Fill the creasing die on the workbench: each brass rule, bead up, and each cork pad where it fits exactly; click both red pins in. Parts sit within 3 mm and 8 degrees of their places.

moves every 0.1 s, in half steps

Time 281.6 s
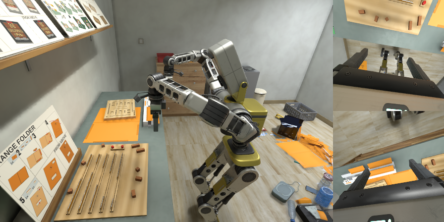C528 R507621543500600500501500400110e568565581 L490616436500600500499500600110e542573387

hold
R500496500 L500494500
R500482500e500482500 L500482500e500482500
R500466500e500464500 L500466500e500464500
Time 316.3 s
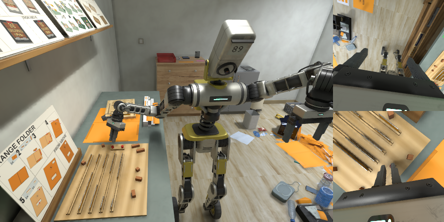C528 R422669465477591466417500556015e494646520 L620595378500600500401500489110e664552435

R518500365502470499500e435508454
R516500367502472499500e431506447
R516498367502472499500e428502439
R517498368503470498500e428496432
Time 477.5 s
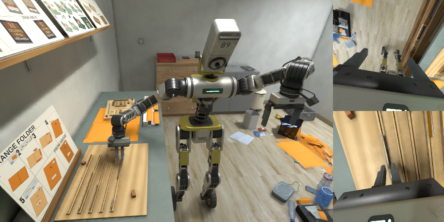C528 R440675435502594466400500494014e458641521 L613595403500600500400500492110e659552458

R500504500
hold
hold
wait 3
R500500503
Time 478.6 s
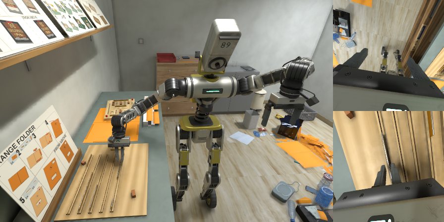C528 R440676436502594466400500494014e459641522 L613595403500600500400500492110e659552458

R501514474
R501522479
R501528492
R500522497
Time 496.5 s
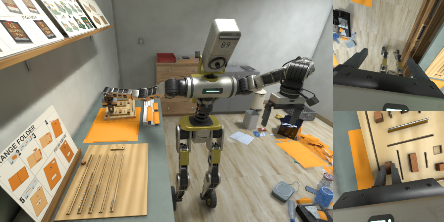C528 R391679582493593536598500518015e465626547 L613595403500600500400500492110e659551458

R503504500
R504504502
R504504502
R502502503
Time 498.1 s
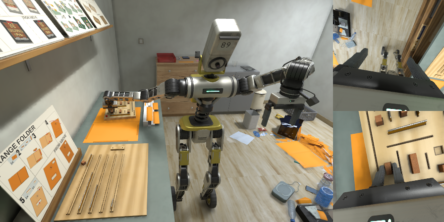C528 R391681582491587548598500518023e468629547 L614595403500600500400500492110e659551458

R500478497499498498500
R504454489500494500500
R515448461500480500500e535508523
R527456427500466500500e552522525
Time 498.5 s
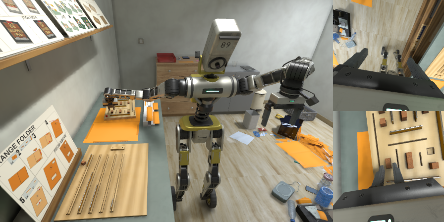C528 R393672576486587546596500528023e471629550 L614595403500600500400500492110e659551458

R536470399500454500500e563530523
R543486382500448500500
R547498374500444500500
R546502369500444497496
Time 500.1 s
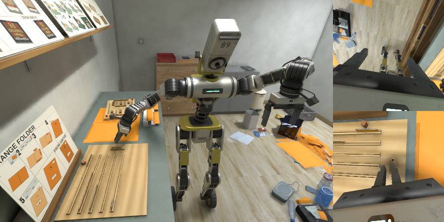C528 R428670465454587483465500594015e473640543 L613595403500600500400500492110e659551458

R531500360498442501500
R530500361497442500500
R530500361499442498500
R527500361499442498500
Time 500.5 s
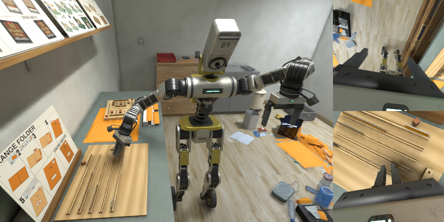C528 R434670435465587466429500571015e459638527 L613595403500600500400500492110e659551458

R524498361497442500500
R524498361497442500500
R525500362499442498500
R523500366499444498500
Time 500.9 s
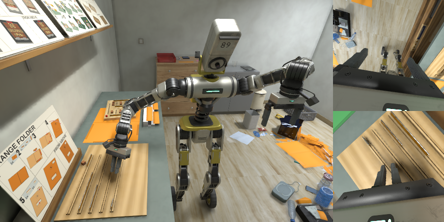C528 R439670406483587454406500535015e447631505 L613595403500600500400500492110e659551458

R519500380497450500500
R514502396497456500500
R512506407497460500500
R512516423497466500500
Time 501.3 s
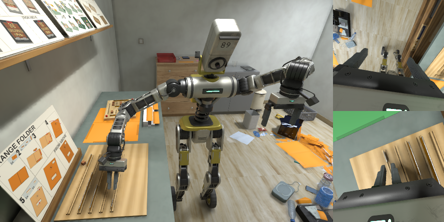C528 R442671384498587451400500504015e445625486 L613595403500600500400500492110e659551458

R510528444499472498500
R507526470499482498500
R504514489
R502506499
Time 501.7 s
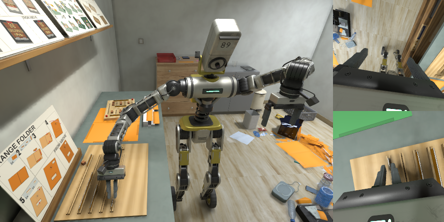C528 R444675379503587451400500493015e449629478 L613595403500600500400500492110e659551458

R500504500
hold
hold
hold
R499508488
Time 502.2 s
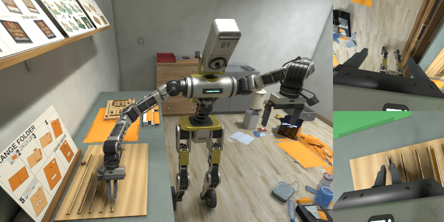C528 R443676379503587450400500494015e449629478 L613595403500600500400500492110e659552458

R499516478
R501524482
R500526493498502501500
R500520500
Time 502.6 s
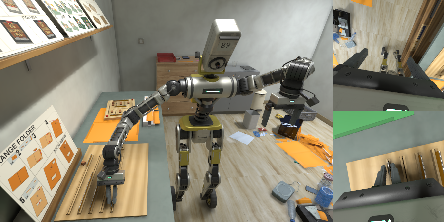C528 R443679376503587450400500494015e452631475 L614595403500600500400500492110e659552458

hold
R500504500
R500502500500500500485
hold
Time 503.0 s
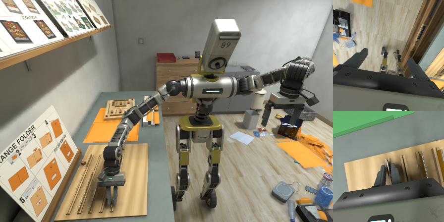C528 R443681376503586450400500494007e452632475 L613595403500600500400500492110e659552458

hold
hold
hold
hold
R500474503
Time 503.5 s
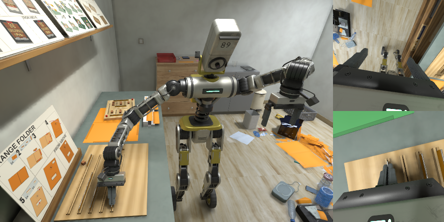C528 R443681376503586450400500494002e452632475 L613595403500600500400500492110e659552458

R497448510500502500500
R490432543500522500500e468470544
R484434578502540499500e459462574
R483454593502544499500e466470587
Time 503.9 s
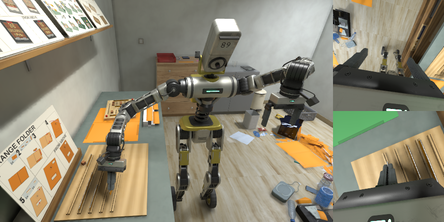C528 R441667387493586450401500513002e446626484 L613595403500600500400500492110e659551458

R485480592502540499500e482488582
R485496595500540500500e499510581
R481500610500546500500e517532591
R477502631502554499500e532546601
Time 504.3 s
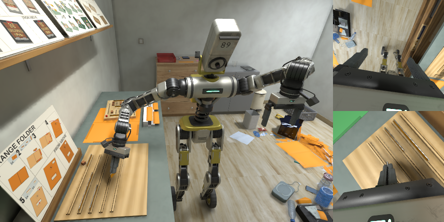C528 R438666409479586454410501544002e445627503 L613595403500600500400500492110e659551458

R473502642503558500500
R472502645501560502500
R472502645501560502500
R475502645502560499500
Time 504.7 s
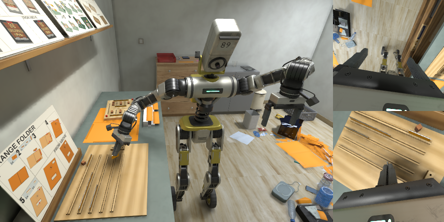C528 R433666439461586467436501577002e456636524 L613595403500600500400500492110e659551458

R475502645502560499500
R476504647503558500500
R479504647503558500500
R479502647502560499500
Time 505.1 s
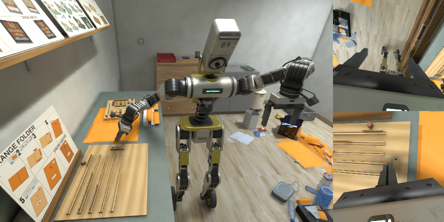C528 R429666466452586484468501595002e472640542 L613595403500600500400500492110e659551458

R479502647502560499500
R482504647502558499500e584506547
R483504649502558499500
R485504648502558499500
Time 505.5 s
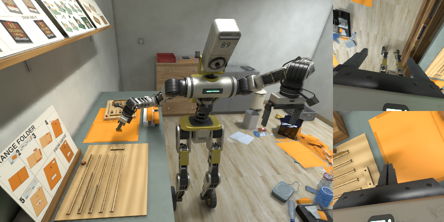C528 R425666497451587504510501599002e489640552 L614595403500600500400500492110e659552458

R485502648501558502500
R486502647501558502500
R487502644502558499500
R487502644502558499500
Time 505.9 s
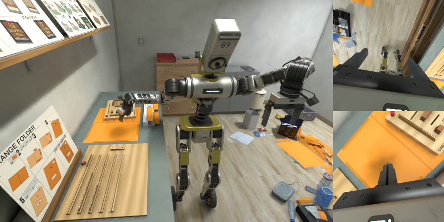C528 R421666531459587527555500584002e500639557 L614595403500600500400500492110e659551458

R487502644502558499500
R488500643500558500500
R490500641500558500500
R489502640501556502500e484474515
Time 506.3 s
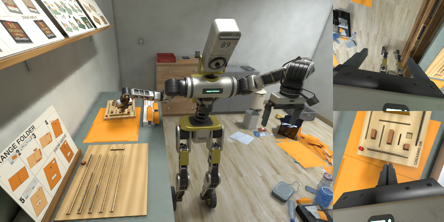C528 R419666562474587541585500553002e501636559 L614595403500600500400500492110e659551458

R488506635503556500500e474474512
R490512626502552499500e468482504
R493524593500542500500
R495532556501528502500
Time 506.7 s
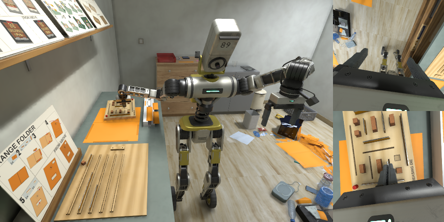C528 R417670585490587548598500521002e495632560 L613595403500600500400500492110e659552458

R498528524503514500500
R500516507
R497508500500500500500
R499504498
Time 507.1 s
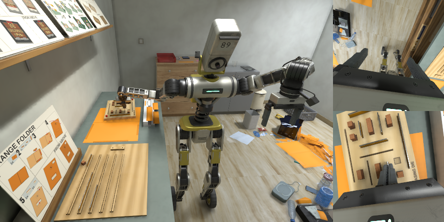C528 R417673587491587549599500517002e494633559 L614595403500600500400500492110e659551458

hold
hold
hold
R495508496488500497500
R492516493476498495500
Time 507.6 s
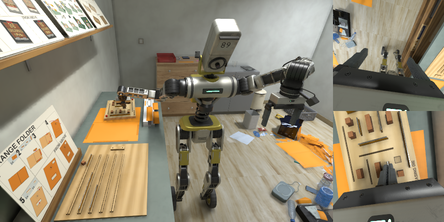C528 R416674586493590544598500517002e493633559 L614595403500600500400500492110e659551458

R494516495480498497500
R499516498489500499500
R500512500
R500508500
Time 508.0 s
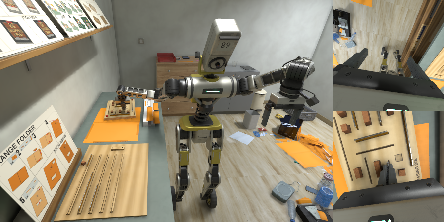C528 R416677586493593537598500518002e491633559 L614595403500600500400500492110e659551458

R503504500
R507506502
R510506503
R510506503
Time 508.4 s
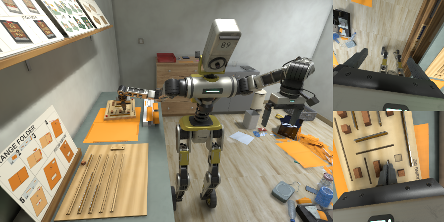C528 R417677586492593537598501518002e492633559 L614595403500600500400500492110e659551458

R505508506
R500508507
R498502507503500500500
R496502505507500502500
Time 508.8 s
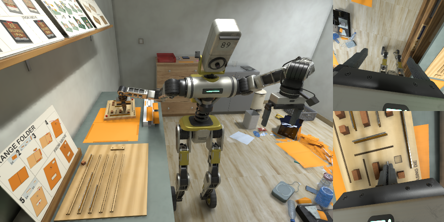C528 R417678587493592538598500518002e492633559 L614595403500600500400500492110e659552458

R496506501512500503500
R497510500517500502500
R499512498515500503500
R500512497512500503500
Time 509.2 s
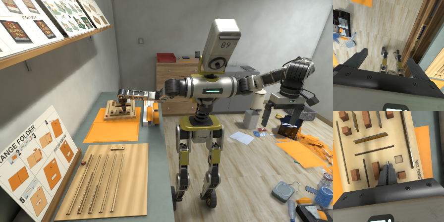C528 R416680587491588547598500518002e493635558 L613595403500600500400500492110e659551458

R500508497
hold
hold
R499504498500500500512
hold
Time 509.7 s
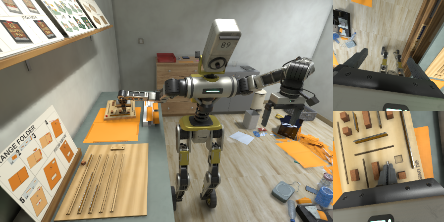C528 R417681587491587549598500518002e494635558 L614595403500600500400500492110e659551458

hold
hold
R499486498
R499464496e498494504
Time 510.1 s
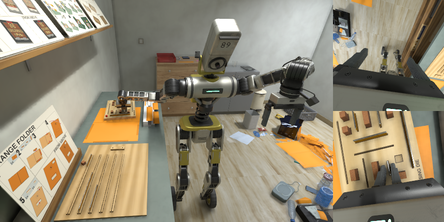C528 R416680587491587549598500518014e493635558 L613595403500600500400500492110e659552458

R496450478500486500500
R487452450500462500500
R480464425500446500500
R478480409499442498500
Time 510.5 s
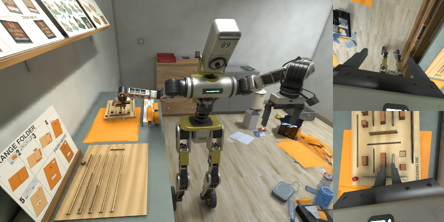C528 R414671577480587546591500540014e496633560 L614595403500600500400500492110e659552458

R477490401500440500500
R477498401500440500500
R479500400500440500500e503506498
R479500397497438500500e497520487
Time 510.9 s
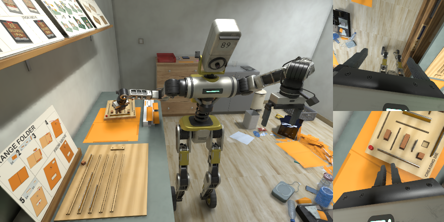C528 R409669556462586533565499576014e497633560 L614595403500600500400500492110e659552458

R478502396497438500500e494524482
R479500397500440500500e487514487
R481500399500440500500e482516483
R482500398500440500500e479520479
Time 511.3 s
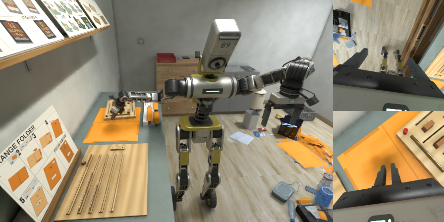C528 R405669534452587513525500597014e495637557 L613595403500600500400500492110e659552458

R483500395498438501500e474510482
R483500395498438501500e467498490
R485500398500440500500e463506481
R485500398500440500500e460514470
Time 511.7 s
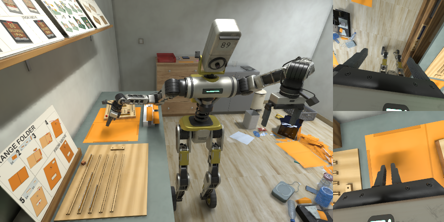C528 R402669514450587493485500599014e488639553 L614595403500600500400500492110e659552458

R487500397500440500500e454506472
R488500399500438500500e447492477
R488500399499438498500
R488500399499440498500
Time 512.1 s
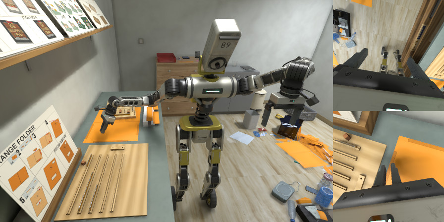C528 R398669489461587470439500579014e477638547 L614595403500600500400500492110e659551458

R491500399498440501500
R492498400498440501500
R490498402498440501500
R490500402500438500500
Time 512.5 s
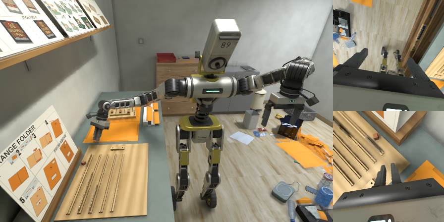C528 R396669468478587455411500545014e463634538 L614595403500600500400500492110e659551458

R491504403500440500500
R492508408500442500500e444482420
R494516426498450501500
R497524450498462501500
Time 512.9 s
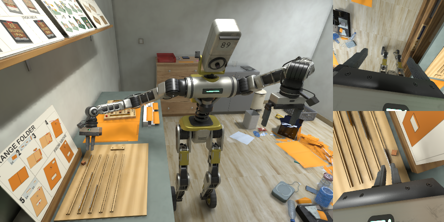C528 R394671449498586450400500504014e451630522 L613595403500600500400500492110e659552458

R499524476500478500500e481486472
R500516490500490500500
R500508500
R500504500
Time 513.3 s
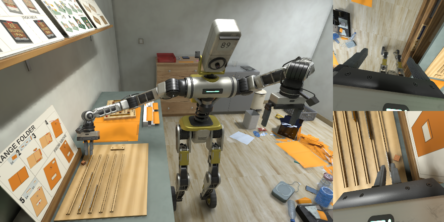C528 R394675445504586450400500493014e448628518 L614595403500600500400500492110e659552458

hold
hold
hold
R503510490
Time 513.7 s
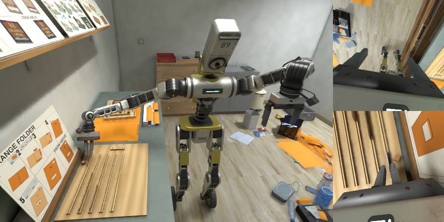C528 R394675445503586450400500494014e448628518 L613595403500600500400500492110e659552458

R503518480501502502500
R502526483
R500528493
R500520500
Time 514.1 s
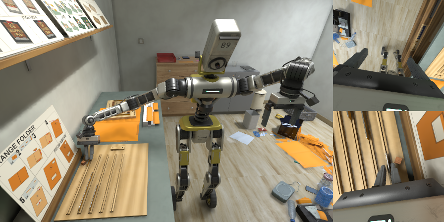C528 R394681442502587450400500495014e448629516 L613595403500600500400500492110e659552458

R500508500
R500502500
hold
hold
R500500500500500500485
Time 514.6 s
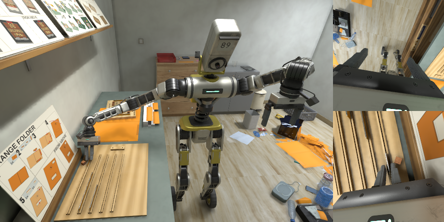C528 R394681442502587450400500495014e448630516 L613595403500600500400500492110e659552458

hold
hold
hold
hold
hold
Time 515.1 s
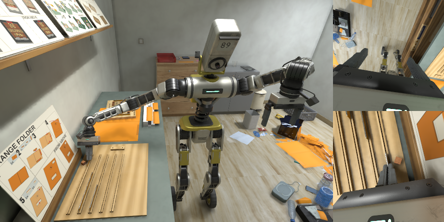C528 R394681442502587450400499494002e448630516 L613595403500600500400500492110e659552458

R501474502
R500450507500504500500
R499436528500522500500
R497440552500544500500
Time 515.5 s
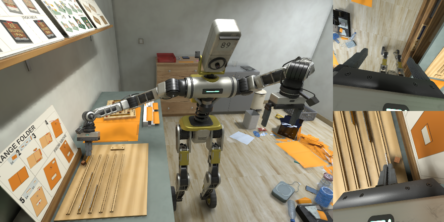C528 R394673445499587450400499501002e449628521 L614595403500600500400500492110e659552458

R496456576500556500500
R495474589499560498500
R496488596499560498500e556526563
R495496599500562500500e564544544
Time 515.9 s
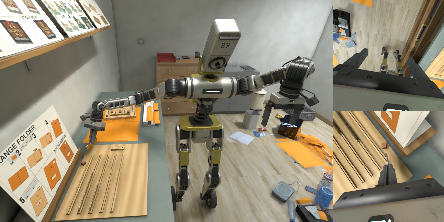C528 R394666463478587455410500543002e458631536 L613595403500600500400500492110e659552458

R497500601500562500500e564542537
R498502602500562500500e558528536
R499502604500560500500
R499502604500560500500
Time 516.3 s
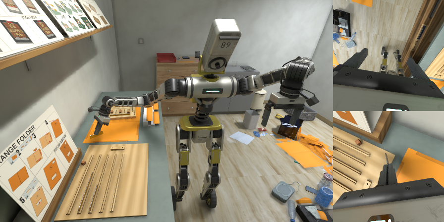C528 R393666485460586469438500578002e471637544 L613595403500600500400500492110e659551458

R499502604502562499500
R501500603502562499500
R502500604500562500500
R502500604500562500500
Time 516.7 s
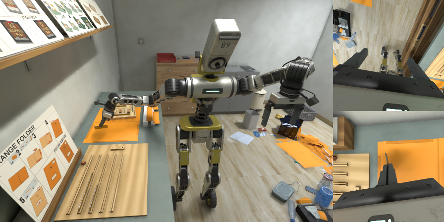C528 R393666508451586490479500598002e480639549 L613595403500600500400500492110e659551458

R503500603500560500500e526512505
R503500603500560500500
R505502605500562500500
R506500606500562500500e507492512
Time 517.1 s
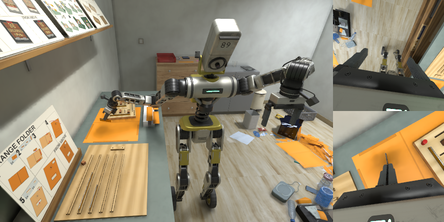C528 R394666530451586512524501597002e485641550 L613595403500600500400500492110e659551458

R507500605502560499500
R507498605502560499500
R508500602500562500500
R509500601500562500500
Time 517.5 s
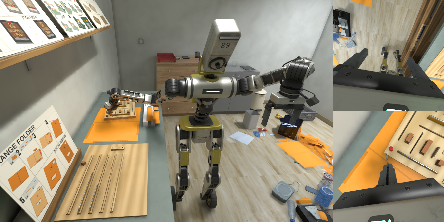C528 R396666553462587532565501576002e484639551 L613595403500600500400500492110e659552458

R511500603500560500500
R509502601501560502500
R510508596503560500500
R511514587502556499500e472472503
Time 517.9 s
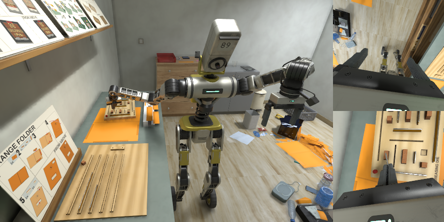C528 R398667574479587546592500540002e480636551 L614595403500600500400500492110e659552458

R509522564500544500500e478470507
R504528538500530500500e484482502
R501522514500514500500e492498496
R500512503
